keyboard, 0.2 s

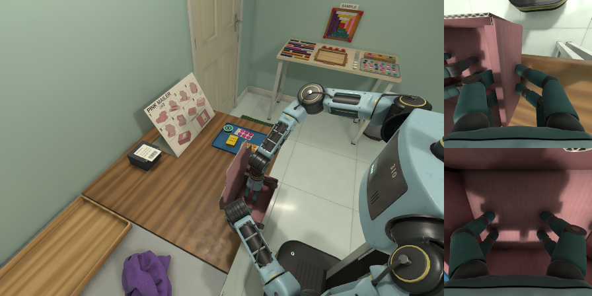R 147 859 531, 0 100 0, -43 -1 -90, 70, tips 19 -44 131, 19 43 131, -19 42 131, -19 -43 131. L 84 844 391, 15 94 30, -42 33 -85, 4, tips 19 1 128, 19 -18 129, -19 -18 129, -19 2 128. Base. Camera 1636, 0 72 69, 100 0 0

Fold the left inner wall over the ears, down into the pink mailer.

R> middle 0 1 1 L> d1 f2 w1 k7 j4 x4
